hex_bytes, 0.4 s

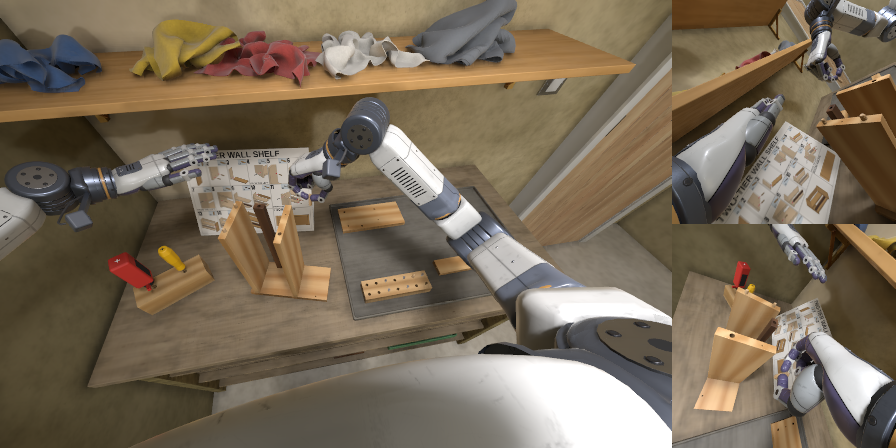R -62 405 388, -4 100 -5, -93 -2 38, 0, tips 18 35 107, 19 53 108, 6 45 64, -10 42 57, -22 41 52. L -326 392 402, 43 84 33, -66 54 -52, 30, tips 56 -104 74, 27 -144 97, 4 -154 102, -18 -145 97, -40 -123 85. Base. Head -14 52. Camera 738, 0 79 61, 100 0 0

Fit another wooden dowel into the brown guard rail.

98EB9E757798763765FFF8008008008008008008008008008008008008008008007F480B7FB7F07FB812B16800800800800800800800800800800800800800800800800800800800800
